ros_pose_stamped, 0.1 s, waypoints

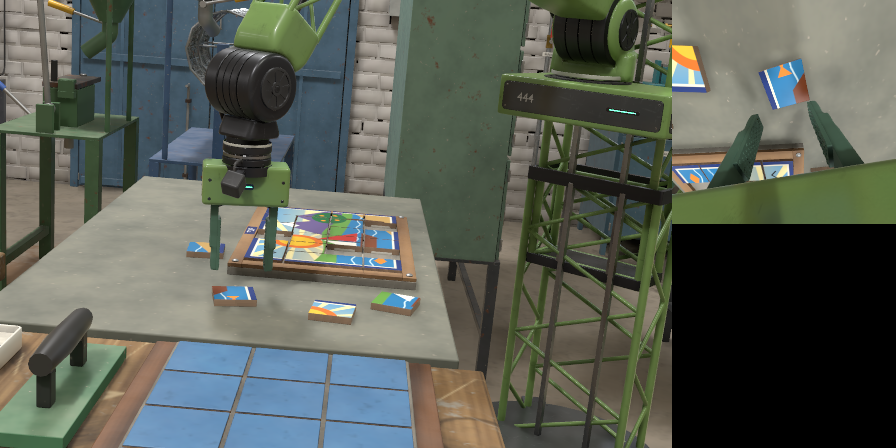R 1008 2 27, -1 0 -100, 76 -65 0, 59. Base. Camera 1869 878 391, -75 -62 -24, -65 75 8
pose: {position: {x: 1.0084, y: 0.0020, z: 0.0272}, orientation: {x: -0.908, y: -0.419, z: 0.004, w: 0.001}}
gripper: {position: 0.0593}
base: {forward: 0.0000, left: 0.0000, turn_left: 0.000}

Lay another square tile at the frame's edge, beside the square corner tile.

pose: {position: {x: 1.0318, y: 0.0164, z: 0.0168}, orientation: {x: -0.904, y: -0.427, z: 0.001, w: 0.000}}
base: {forward: -0.0004, left: 0.0000, turn_left: -0.001}
